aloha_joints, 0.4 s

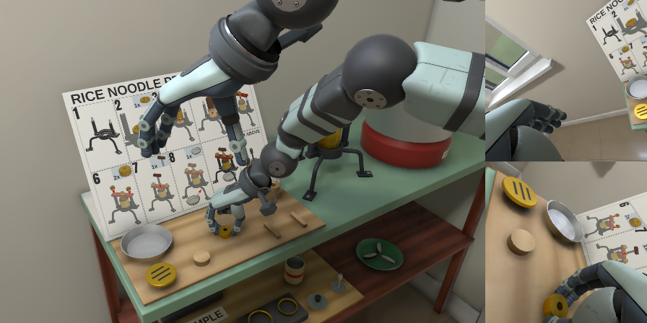R joints 103 -3 -34 79 -35 14 4, 605 -308 13, 0 0 -100, 99 10 0, 21, tips 13 23 104, 20 58 105, 5 56 105, -9 34 52. L joints 146 -8 56 78 57 -25 -2, 538 -46 355, 0 0 -100, -100 0 0, 81, tips 13 10 103, 18 -89 104, 3 -89 105, -11 -90 102. Torso joints 720. Base. Camera 368 321 582, 26 -81 -52, -95 -32 2
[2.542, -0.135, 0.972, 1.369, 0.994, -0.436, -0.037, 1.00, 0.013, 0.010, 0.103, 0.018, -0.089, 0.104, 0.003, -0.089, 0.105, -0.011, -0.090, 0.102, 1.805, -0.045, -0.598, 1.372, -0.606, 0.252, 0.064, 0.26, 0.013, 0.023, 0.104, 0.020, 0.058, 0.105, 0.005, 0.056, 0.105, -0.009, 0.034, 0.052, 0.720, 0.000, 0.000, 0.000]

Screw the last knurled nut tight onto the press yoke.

[2.543, -0.135, 0.973, 1.371, 0.994, -0.436, -0.035, 1.00, 0.013, 0.010, 0.103, 0.018, -0.089, 0.104, 0.003, -0.089, 0.105, -0.011, -0.090, 0.102, 1.885, -0.034, -0.635, 1.435, -0.665, 0.228, 0.022, 0.07, 0.013, 0.037, 0.100, 0.019, 0.049, 0.103, 0.005, 0.050, 0.103, -0.009, 0.035, 0.049, 0.720, 0.000, 0.000, 0.000]
